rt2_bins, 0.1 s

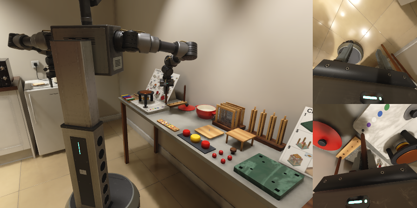R 509 -380 147, 33 10 -94, -28 96 0, 15. L 341 560 192, 0 0 -100, 96 -28 0, 68. Base. Camera -1002 -681 587, 91 23 -33, 25 -97 0

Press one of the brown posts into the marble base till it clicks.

0 128 128 128 128 128 128 255 128 128 128 128 128 128 96 128 128 128
